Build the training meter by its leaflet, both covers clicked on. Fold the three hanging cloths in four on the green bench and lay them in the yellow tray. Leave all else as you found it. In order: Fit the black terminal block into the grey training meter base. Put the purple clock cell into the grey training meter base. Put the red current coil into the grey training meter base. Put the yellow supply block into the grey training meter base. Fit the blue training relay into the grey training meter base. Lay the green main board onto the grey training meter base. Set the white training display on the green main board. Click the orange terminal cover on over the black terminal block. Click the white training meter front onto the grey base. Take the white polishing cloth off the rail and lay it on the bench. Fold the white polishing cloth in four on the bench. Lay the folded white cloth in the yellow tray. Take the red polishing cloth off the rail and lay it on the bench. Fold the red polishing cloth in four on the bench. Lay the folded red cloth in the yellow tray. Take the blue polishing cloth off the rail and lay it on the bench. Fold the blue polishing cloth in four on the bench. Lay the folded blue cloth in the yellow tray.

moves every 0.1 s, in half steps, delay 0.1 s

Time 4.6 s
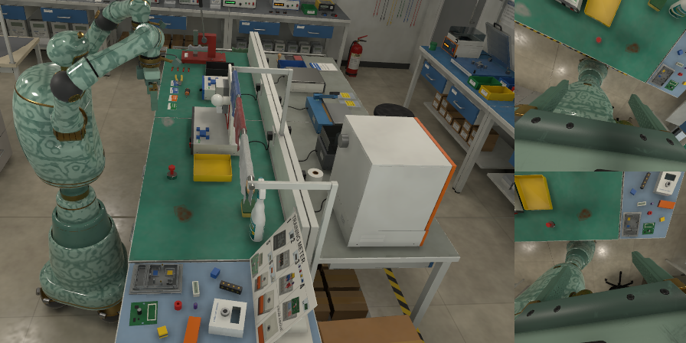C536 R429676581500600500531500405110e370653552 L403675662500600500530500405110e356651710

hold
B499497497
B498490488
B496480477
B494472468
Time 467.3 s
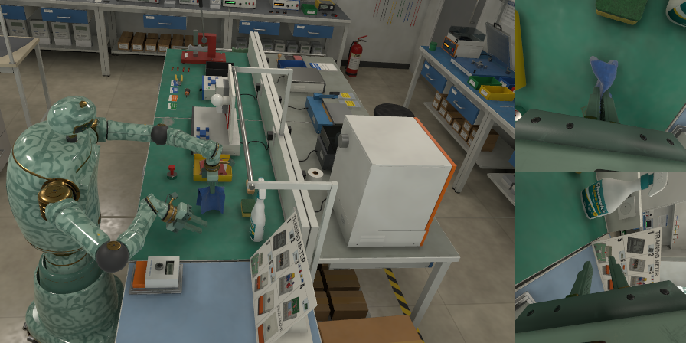C536 R478789550586550510550414505030e416751474 L480802623504600501511500401004e417757662

hold
hold
hold
hold
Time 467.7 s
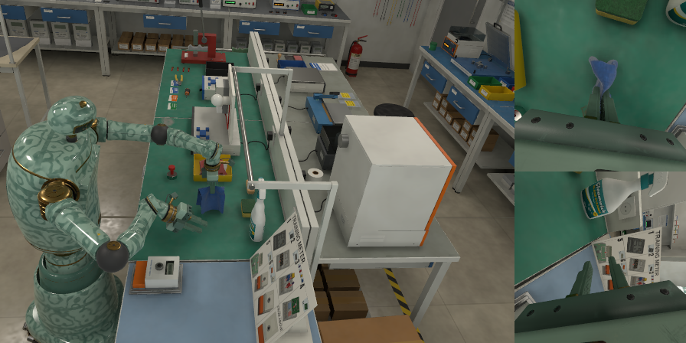C536 R478789550586550510550414505030e416751474 L480802623504600501511500401004e417757662

hold
hold
hold
hold
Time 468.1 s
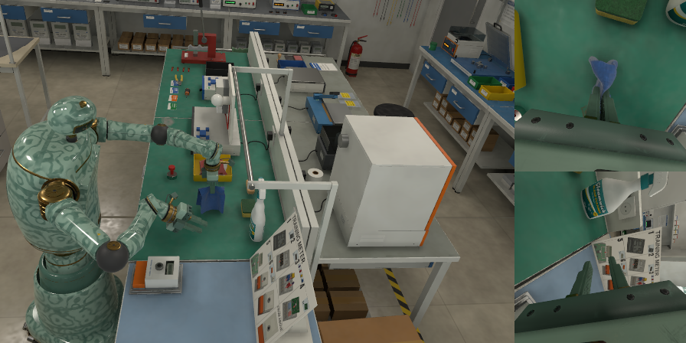C536 R478789550586550510550414505030e416751474 L480802623504600501511500401004e417757662

hold
hold
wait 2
L498504504498500501500
L499508508496500501500
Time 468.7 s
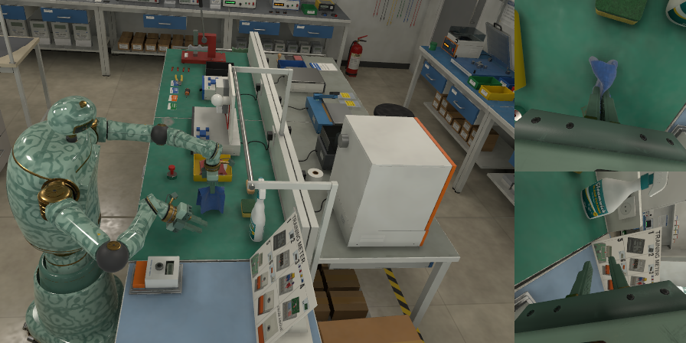C536 R478789550586550510550414505030e416751474 L480802623504600501511500401004e417757663

L499512516492500499500
L498514518492500499500
L496514522492500499500
L496510522494500499500
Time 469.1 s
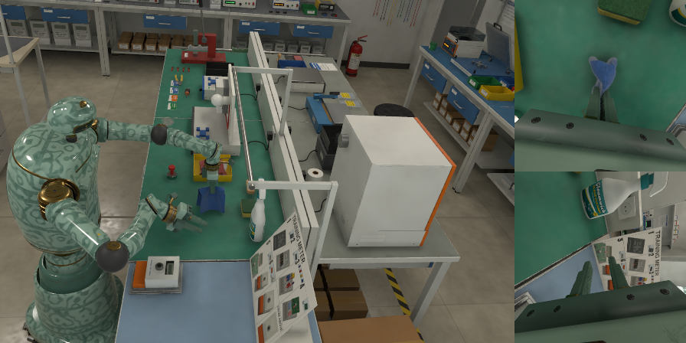C536 R478789550586550510550414505030e416751474 L480804625504600496510496401004e416759666

L496508525494500499500
L497506527496500501500
L496508525496500501500
L496506525494500499500
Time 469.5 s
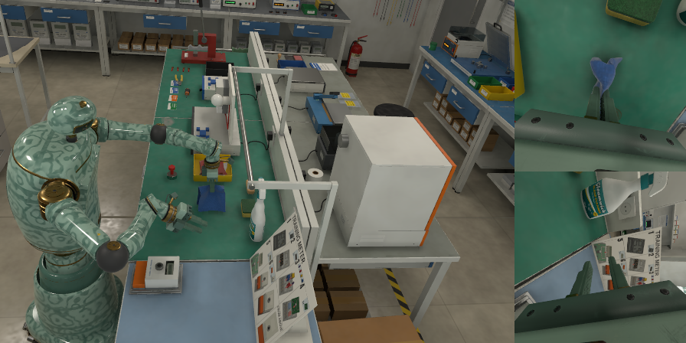C536 R478789550586550510550414505030e416751474 L479806631504600492510492401004e414762671

L496506525494500499500
L495504528494500499500
L496506525494500499500
L496506525494500499500
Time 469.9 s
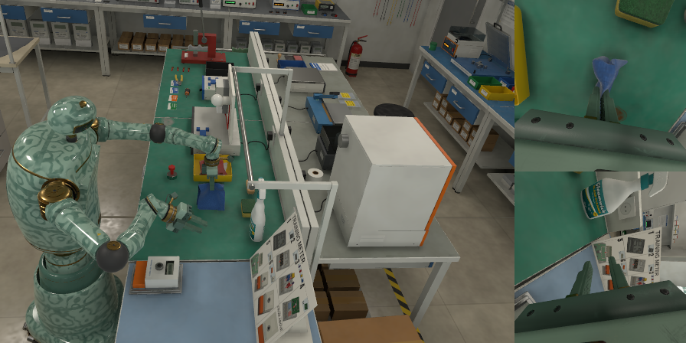C536 R478789550586550510550414505030e416751474 L478808636505599488510488401004e412764676

L497504520496500501500
L498500514
L497500507
hold
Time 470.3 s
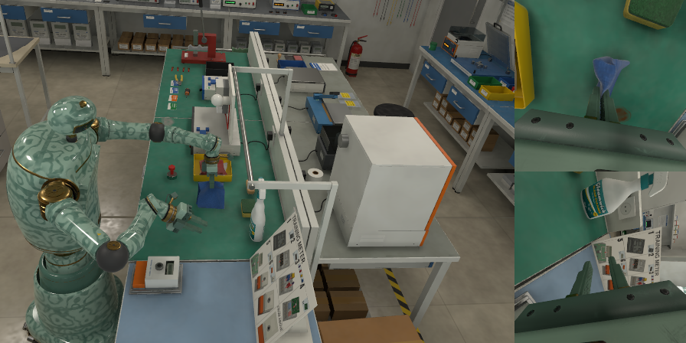C536 R478789550586550510550414505030e416751474 L478809640505599485510485402004e410765679

hold
hold
hold
hold
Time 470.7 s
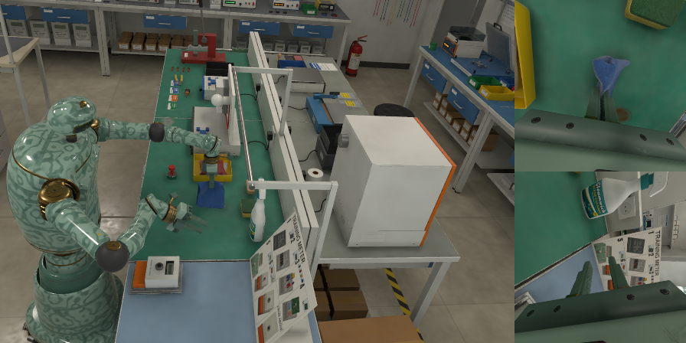C536 R478789550586550510550414505030e416751474 L478809641505599485510485402004e410765679

hold
hold
L500502503496500498500
L499504508492500499500
L498508514490500500500
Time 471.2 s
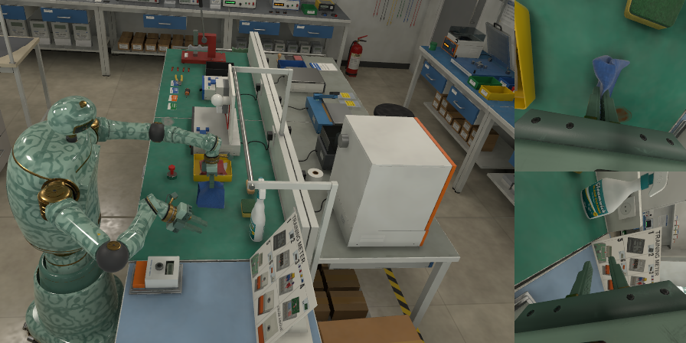C536 R478789550586550510550414505030e416751474 L478809641505599485510484402004e410765680

L497510517489500498500
L497510517489500498500
L496512518489500498500
L497512517487500499500
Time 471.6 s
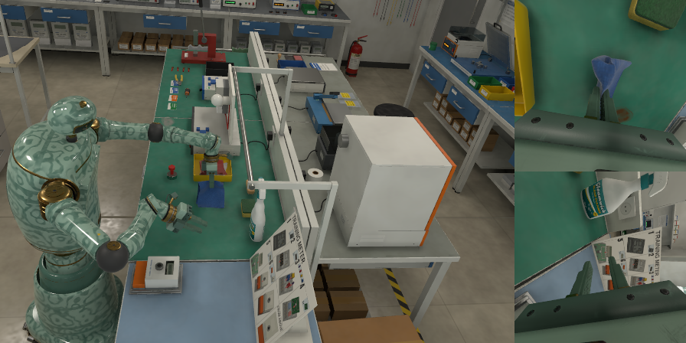C536 R478789550586550510550414505030e416751474 L478811644506597477510477403004e407768683

L497514517489500498500
L496514515489500498500
L498514514489500498500
L498514514490500500500
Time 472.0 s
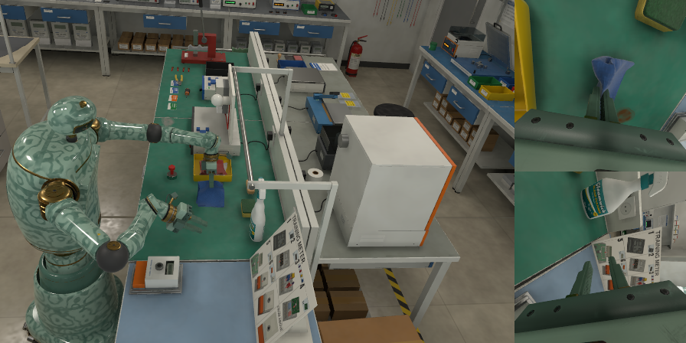C536 R478789550586550510550414505030e416751474 L477814647507595469509469405004e404771686

L498516514490500500500
L498516514490500500500
L498516514489500498500
L496516512490500497500
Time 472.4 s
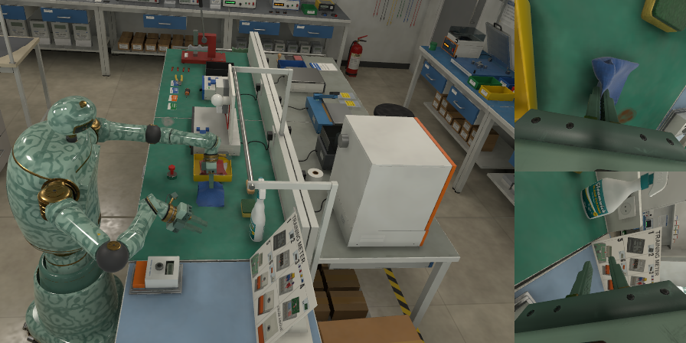C536 R478789550586550510550414505030e416751474 L477818651507592461509461408004e402774688

L496518512490500497500
L498516511490500500500
L498518511490500500500
L499512508492500499500
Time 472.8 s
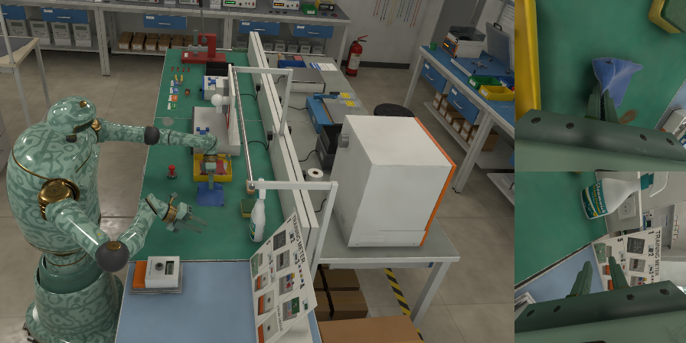C536 R478789550586550510550414505030e416751474 L476822653508589456508455411004e400776689

L497508507
hold
hold
L500500500
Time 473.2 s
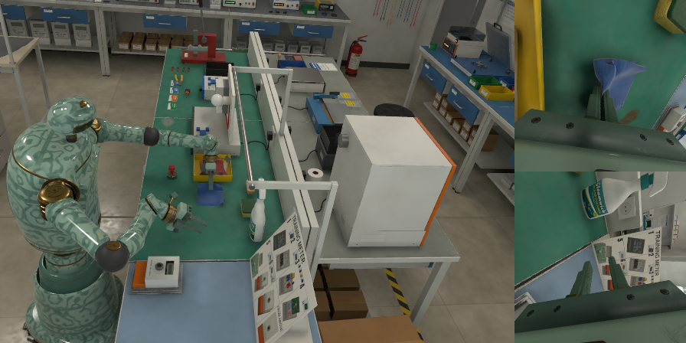C536 R478789550586550510550414505030e416751474 L476824654509588452508452413004e399778689

hold
hold
L498498501498500501510
L497498502498500501509
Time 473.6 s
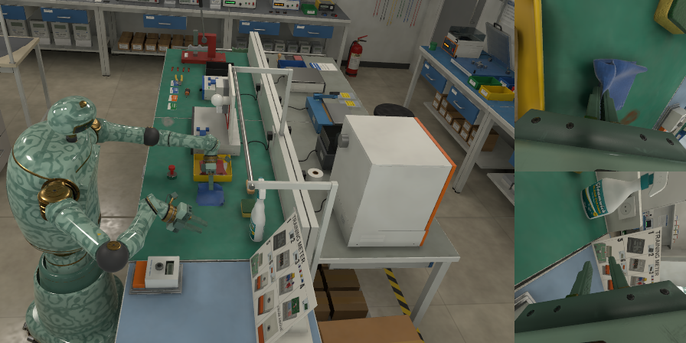C536 R478789550586550510550414505030e416751474 L476824655509588453508452413004e399778689

L498498504
L499498506
L499498508
L498498511
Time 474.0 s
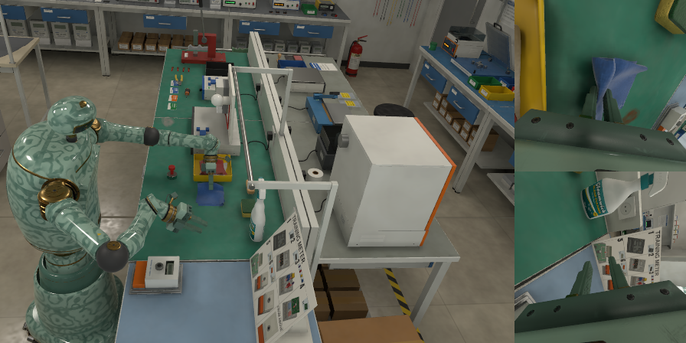C536 R478789550586550510550414505030e416751474 L476824655508587452508451413013e399777689

L498498514
L498496514
L496496512
L498496511
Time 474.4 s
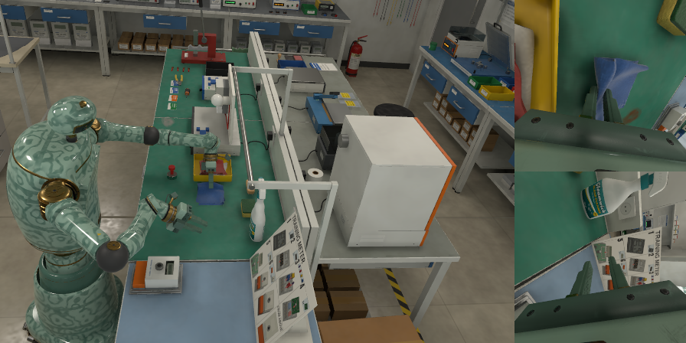C536 R478789550586550510550414505030e416751474 L476824658508587452508451413013e399777690

L498498511
L498496514500500500504
L496494515503500500500
L497492517504500499500
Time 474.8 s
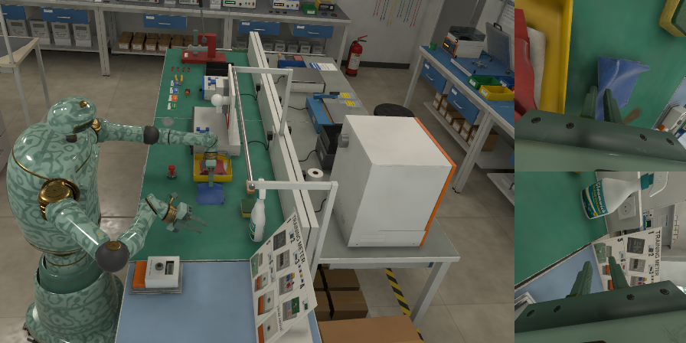C536 R478789550586550510550414505030e416751474 L476823660508587452508451413017e398776691

L497490517507500500500
L498490514507500500503
L498490514507500500500
L498488514508500501503
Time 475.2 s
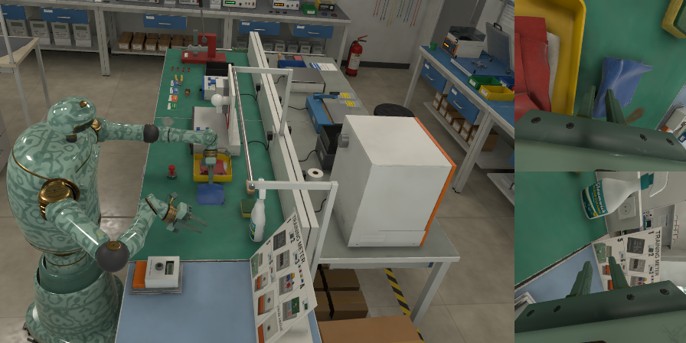C536 R478789550586550510550414505030e416751474 L475821664508589456508456411020e398775692

L497482507514500502500
L497476495521500502503
L496472488526500501500
L495472486527498503500
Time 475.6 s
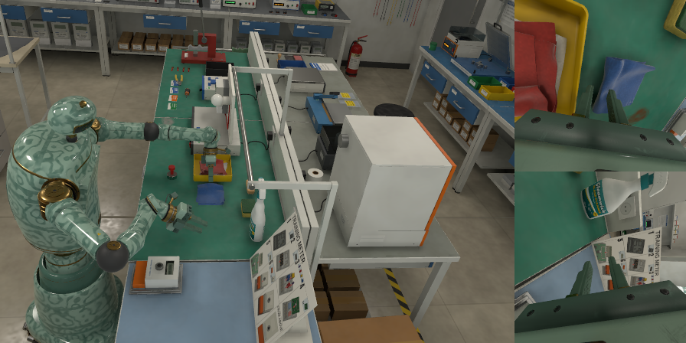C536 R478789550586550510550414505030e416751474 L475818665507593465509464407026e399772693

L496478481524498503500
L496486473520500503504
L495492469517500503500
L496494471517500503500
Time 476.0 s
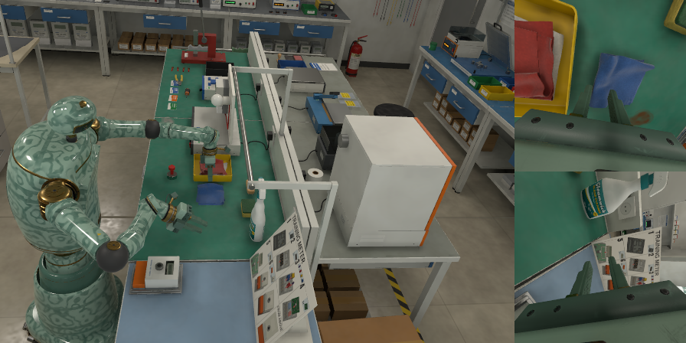C536 R478789550586550510550414505030e416751474 L474814661506598481510481402030e401769691

L496496471517500503500
L496496471516500501500
L499496481510500500500
L499498491503500500503
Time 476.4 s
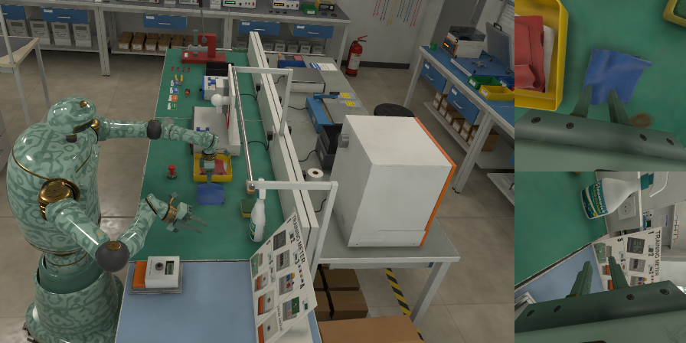C536 R478789550586550510550414505030e416751474 L474813655504600493511493401030e405767687

hold
L498500501
hold
hold
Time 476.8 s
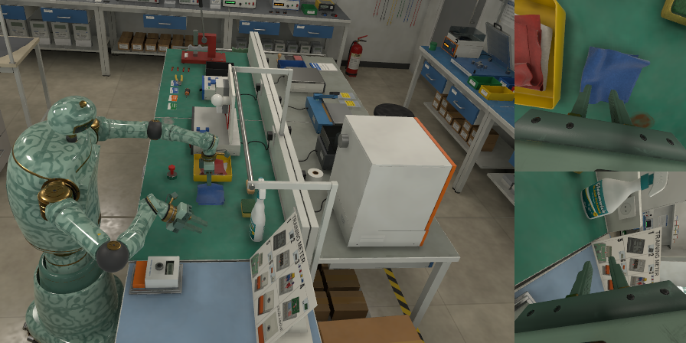C536 R478789550586550510550414505030e416751474 L474813654504600495511494401033e405766686

L499504506
L500510510500500500508
L502516516500498500500
L501518519500498500506
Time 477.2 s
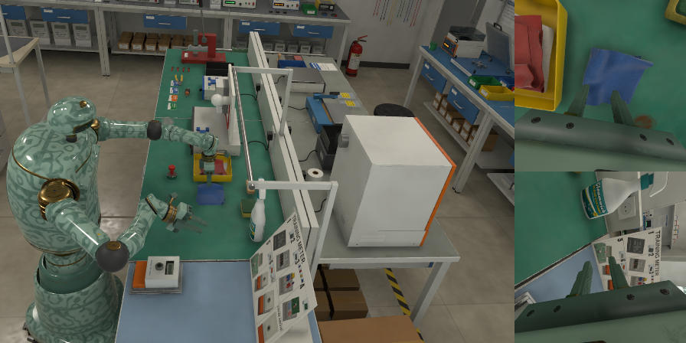C536 R478789550586550510550414505030e416751474 L474815656504600495511494401041e405767687

L502522520
L503524518502498499500
L502526513
L501526509
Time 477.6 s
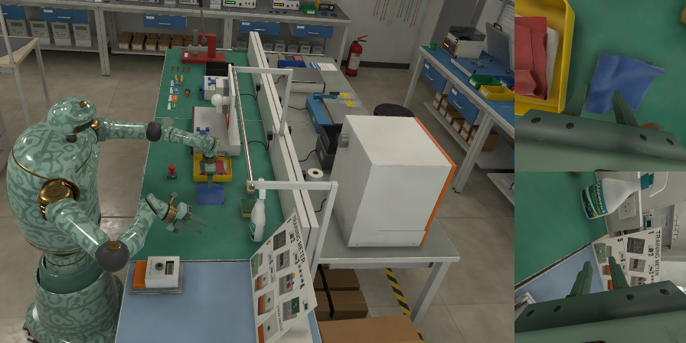C536 R478789550586550510550414505030e416751474 L475820659504600495513495401046e404769687

L501522504
L500516503
hold
hold
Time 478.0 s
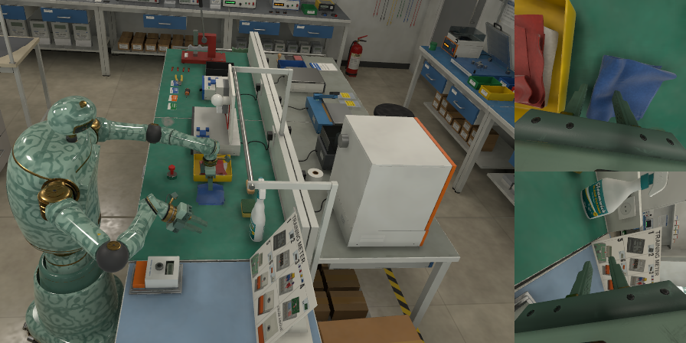C536 R478789550586550510550414505030e416751474 L475824660504600495513495401046e404771687

L500498500
hold
L500500500
L498504501
L498508501
L498510501
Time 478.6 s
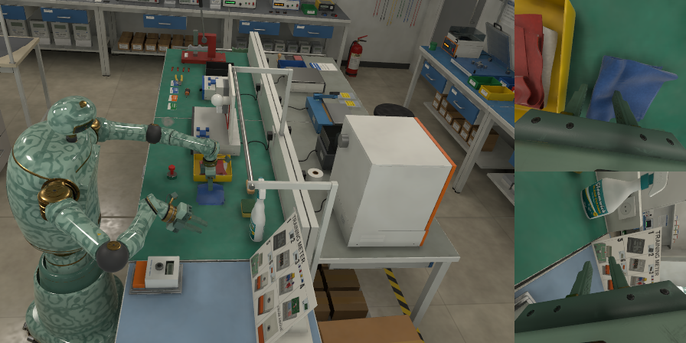C536 R478789550586550510550414505030e416751474 L475825660504600495513495401046e404772686

L500510500
L500510500
L499510498
L499510498
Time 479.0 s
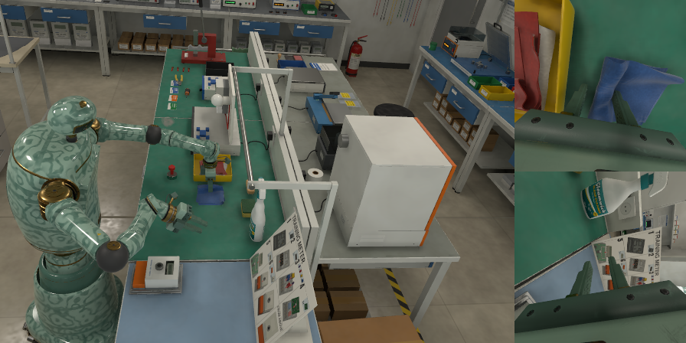C536 R478789550586550510550414505030e416751474 L475827661504600495513495401046e404773686

L500508500
L500498500
hold
L498500501
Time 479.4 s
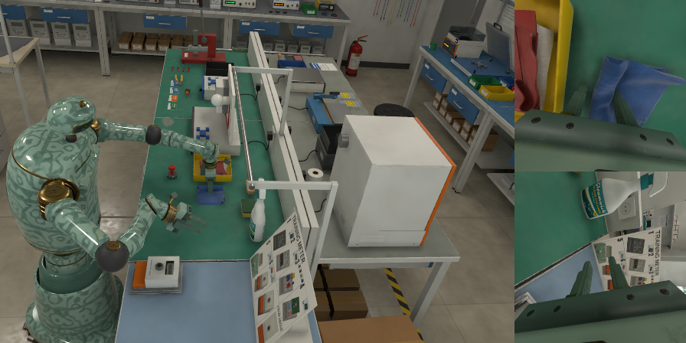C536 R478789550586550510550414505030e416751474 L475827660504600495513495401046e404773686

hold
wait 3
L500502500
hold
L499504498
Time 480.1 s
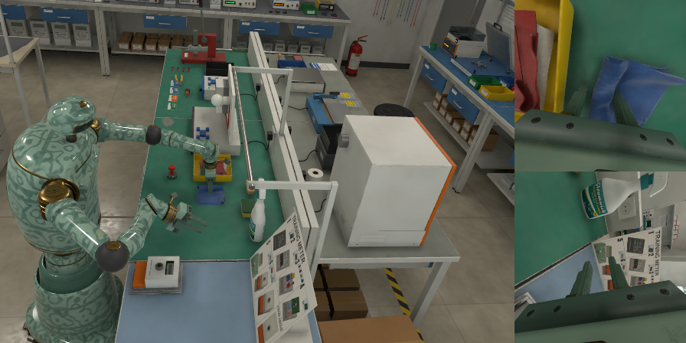C536 R478789550586550510550414505030e416751474 L475828660504600495513495401046e403773686

L497504500500500500495
L498504501
L500504503500500500495
L498506501
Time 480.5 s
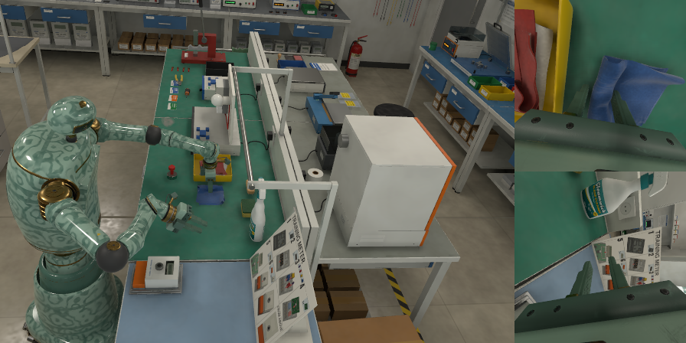C536 R478789550586550510550414505030e416751474 L475828660504600495513494401036e403773686

L498506501500500500495
hold
L500504503503500500497
hold
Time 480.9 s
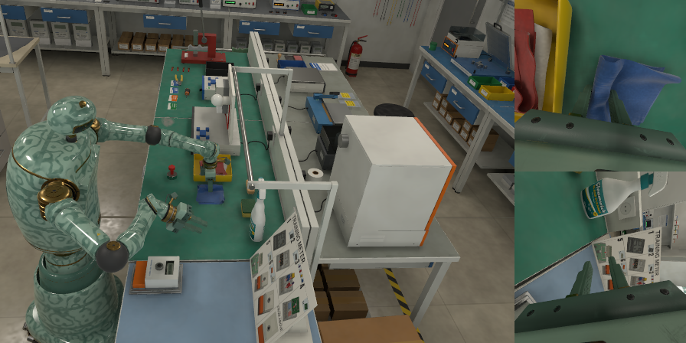C536 R478789550586550510550414505030e416751474 L475828660504600494513494401029e403773686

L500506503501500502496
hold
L498506501502500499495
L498506501502500499500
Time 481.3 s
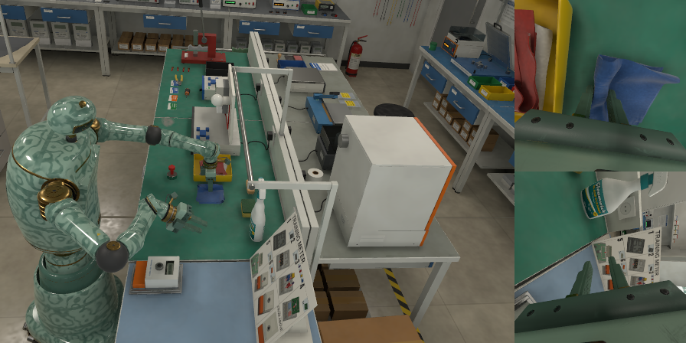C536 R478789550586550510550414505030e416751474 L475828660504600494513494401021e404773686

L498506501500500500493
hold
L498506501501500502495
hold
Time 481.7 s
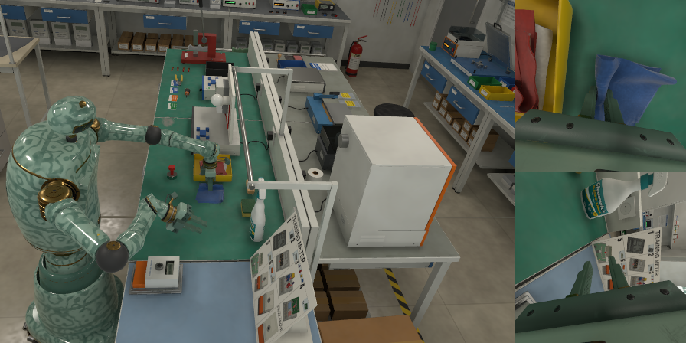C536 R478789550586550510550414505030e416751474 L475828660504600494513494401012e403773686

L500504503502500499494
L500506503502500499494
hold
hold
L498504501
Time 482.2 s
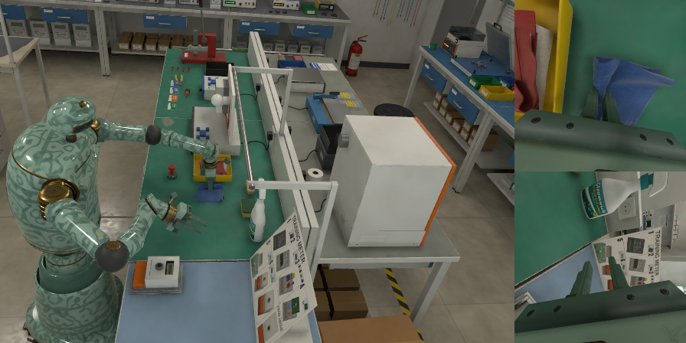C536 R478788550586550510550413505030e416751474 L475827660505600495513494401009e403773686

hold
L498506501
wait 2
L500498503
L498490504
L500480503
L498470501
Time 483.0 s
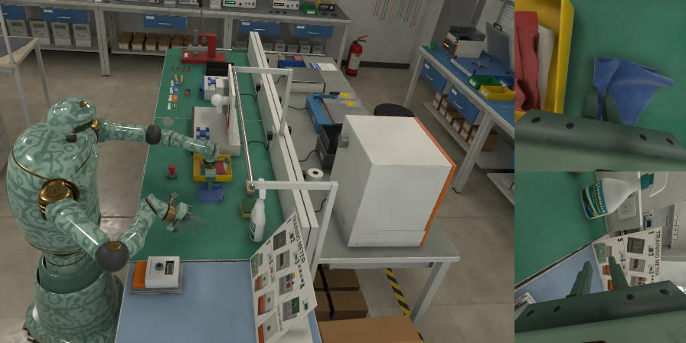C536 R478789550586550510550414505030e416751474 L475827661504600495513495401009e403773686

L500464503
L501466504
L501468504
L500468507500502500500
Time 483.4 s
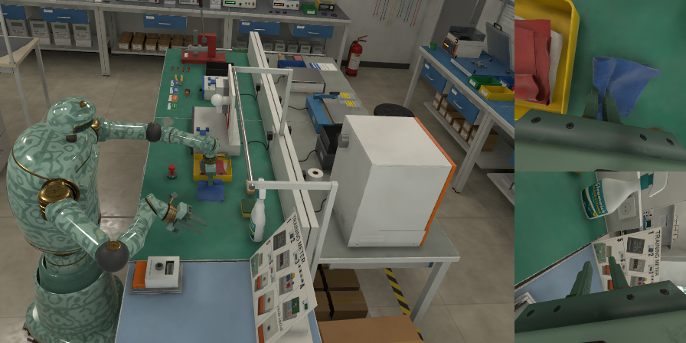C536 R478788550586550510550414505030e416751474 L475820661504600495513495401009e404770687

L501466509
L501468512
L502470513
L502472516500502497500
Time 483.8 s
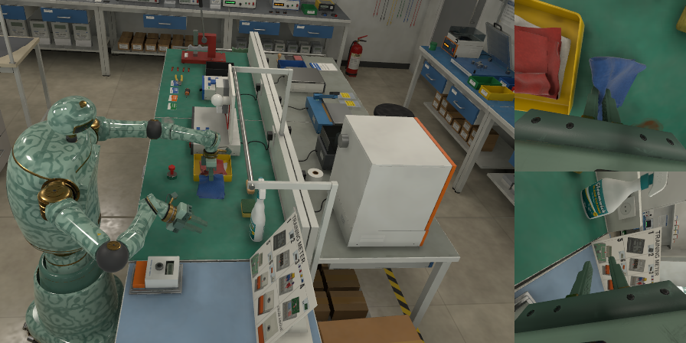C536 R478789550586550510550414505030e416751474 L476814663505600495512495401009e404766688

L500472517
L499472520
L501476522
L500478524499500498500
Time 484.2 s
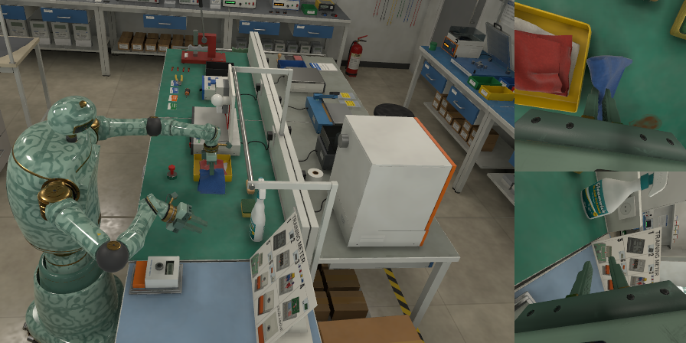C536 R478789550586550510550414505030e416751474 L476808667506600495511495401009e404764690

L500480527
L498482528499500498500
L500486527
L499490530499500498500
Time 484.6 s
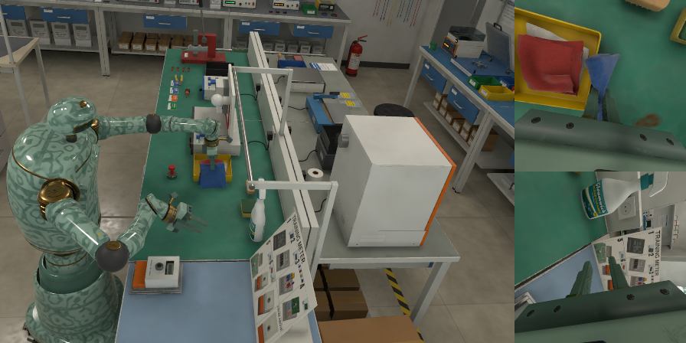C536 R478789550586550510550414505030e416751474 L476804673507600494510493401009e402761693

L499492533
L498494531497500500500
L499498530497500500500
L498502531497500500500
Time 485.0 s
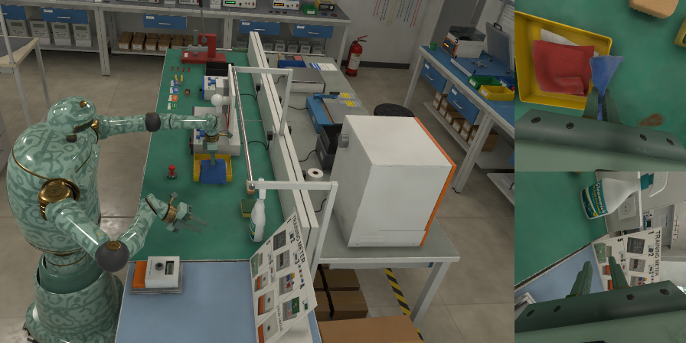C536 R478789550586550510550414505030e416751474 L476802679507599493510492401009e401761694

L496504532497500500500
L496504532496500498500
L496504530
L498504528497500500500
